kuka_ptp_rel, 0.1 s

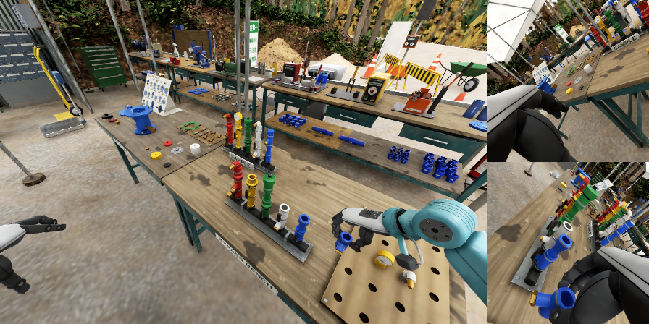R joints -12 45 17 132 56 -76 -4, 357 -332 144, 0 0 -100, 91 42 0, 25, tips 15 26 124, 24 66 125, 6 67 125. L joints 102 111 -110 139 46 -38 41, 373 389 229, 26 -2 -97, -96 10 -26, 96, tips 15 12 123, 21 -106 124, 4 -106 125. Torso joints 367. Base. Head -8 38. Camera 134 -12 620, 78 -11 -61, -14 -99 0

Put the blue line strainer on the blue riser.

R: PTP_REL {A1 6.11, A2 0.78, A3 -4.23, A4 0.28, A5 -0.37, A6 -2.69, A7 3.65}
R: GRIP(10.6)
